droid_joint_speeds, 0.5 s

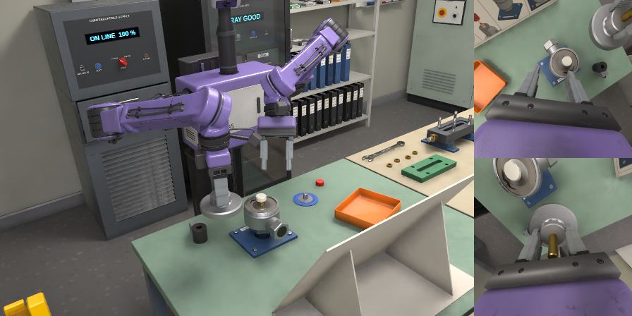R joints 117 57 79 89 60 127 -82, 527 -323 183, 0 1 -100, 94 -35 0, 47. L joints 133 2 66 88 100 58 23, 504 -144 189, 39 -34 -85, -66 -75 0, 52. Torso joints 676. Camera 1247 -691 666, -78 45 -44, 53 85 -7

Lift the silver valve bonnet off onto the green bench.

[-0.47, 0.22, 0.23, -0.01, -0.14, -0.24, 1.86, 0.61, -0.23, -0.27, -0.03, -0.30, -0.03, -0.09, -0.04, 0.45, -0.003]
